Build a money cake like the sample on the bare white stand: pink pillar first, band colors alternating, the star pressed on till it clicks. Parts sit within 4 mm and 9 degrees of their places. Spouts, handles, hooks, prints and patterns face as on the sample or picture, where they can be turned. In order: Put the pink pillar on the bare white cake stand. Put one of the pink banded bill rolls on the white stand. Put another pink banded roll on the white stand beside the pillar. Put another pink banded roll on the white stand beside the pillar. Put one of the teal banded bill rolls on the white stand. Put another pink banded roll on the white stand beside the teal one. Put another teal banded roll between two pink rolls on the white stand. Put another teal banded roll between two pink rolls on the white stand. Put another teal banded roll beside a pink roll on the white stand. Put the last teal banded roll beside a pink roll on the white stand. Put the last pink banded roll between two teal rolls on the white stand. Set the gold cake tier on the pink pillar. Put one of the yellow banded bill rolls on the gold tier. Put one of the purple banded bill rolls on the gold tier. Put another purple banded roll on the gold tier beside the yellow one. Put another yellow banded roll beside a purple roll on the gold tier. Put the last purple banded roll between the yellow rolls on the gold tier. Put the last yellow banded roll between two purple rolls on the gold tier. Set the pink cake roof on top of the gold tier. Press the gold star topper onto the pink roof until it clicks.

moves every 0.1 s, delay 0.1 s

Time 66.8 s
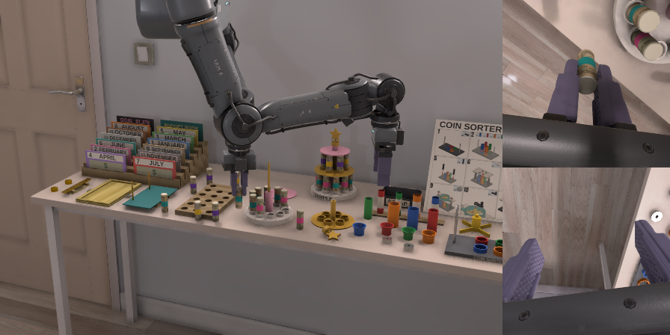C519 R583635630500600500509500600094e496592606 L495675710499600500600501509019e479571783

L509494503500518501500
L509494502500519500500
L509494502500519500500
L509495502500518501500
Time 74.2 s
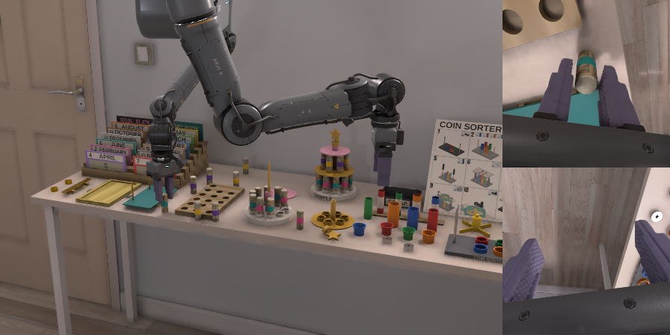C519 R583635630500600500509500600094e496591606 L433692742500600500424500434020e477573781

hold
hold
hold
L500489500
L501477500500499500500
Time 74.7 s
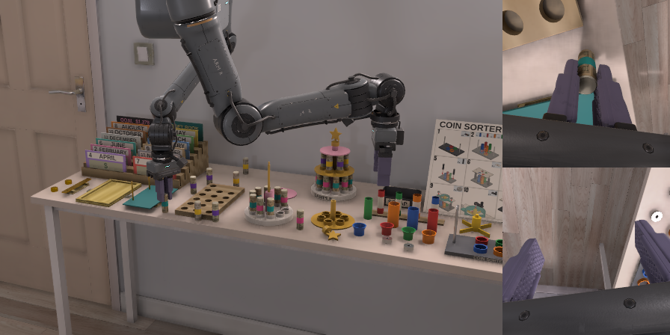C519 R583635630500600500509500600094e496591606 L433690741500600500424500435019e477572782

L505472499500493500500e507487513
L511471495501486500500
L519474491501483499500
L525478489500482499500
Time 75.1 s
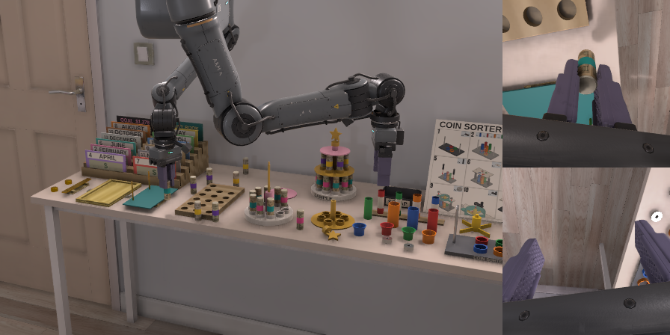C519 R583635630500600500509500600094e496592606 L438678740500600501437501422019e480565789

L528482488500482500500
L529485487500482500500
L529486486500482499500
L530487487500482499500
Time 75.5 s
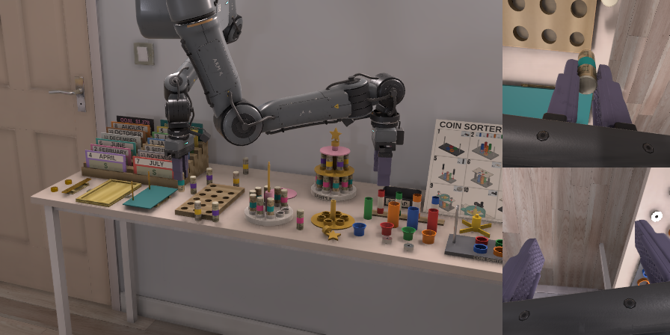C519 R583635630500600500509500600094e496592606 L451670734501600501461501408019e483560793

L531488487500482500500
L531488487500482500500
L530488486500482500500
L530488486501482500500
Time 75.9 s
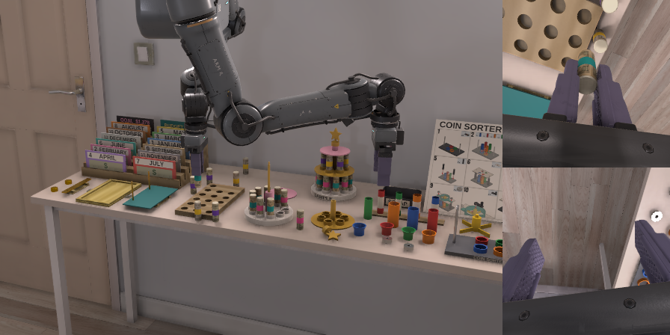C519 R583635630500600500509500600094e496592606 L465665729500600501489501401019e486556795

L531488486501482500500
L531488486500482500500
L530488487500481500500
L530488486500481500500
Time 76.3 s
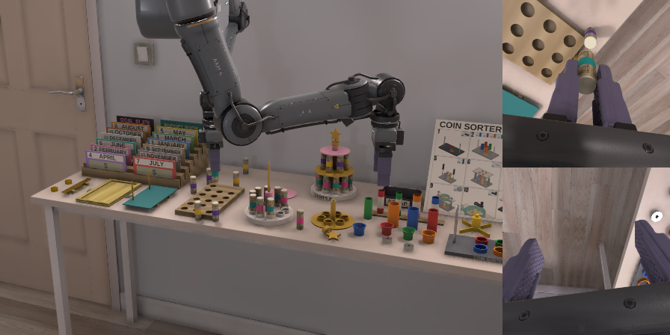C519 R583635630500600500509500600094e496592606 L479659723500600502517502401019e488554796

L530488487500482501500
L530489488500482501500
L531490491501482500500e506517488
L532491492501482500500e509519485
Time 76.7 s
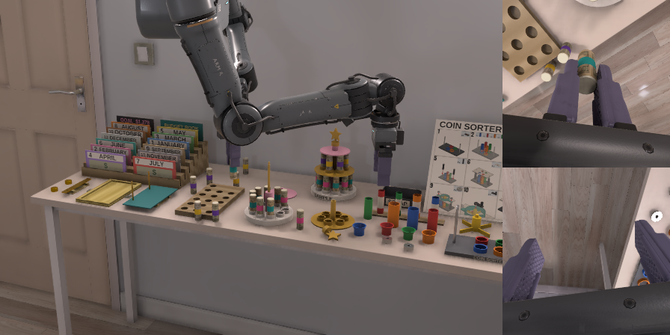C519 R583635630500600500509500600094e496592606 L493654718499600502544502410019e490558793

L534494496501482501500
L534496500501481501500
L534499504501481501500
L534502507500482501500
